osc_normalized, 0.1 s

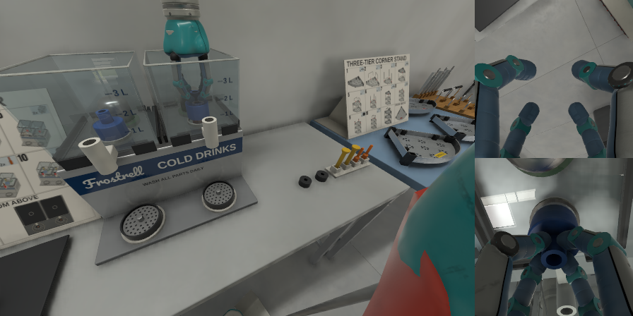R 483 -201 985, 1 0 -100, -93 -37 -1, 13, tips 0 -13 123, 13 0 122, 0 14 123, -14 0 123. L 272 428 943, 1 0 -100, 0 -100 0, 45, tips 0 30 123, 29 0 123, 0 -29 123, -29 0 123. Base. Head -38 40. Camera 143 -52 1103, 60 -47 -64, -62 -79 0

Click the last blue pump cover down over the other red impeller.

[-0.001, 0.000, -0.010, 0.000, 0.000, 0.000, 0.99, 0.000, 0.000, 0.000, 0.000, 0.000, 0.000, 0.000, 0.000, 0.000, 0.000, 0.000, 0.000, 0.000, 0.000, 0.000, 0.000, 0.000, 0.000, 0.27, 0.000, 0.000, 0.000, 0.000, 0.000, 0.000, 0.000, 0.000, 0.000, 0.000, 0.000, 0.000, 0.000, 0.000, 0.000, 0.000, 0.000]
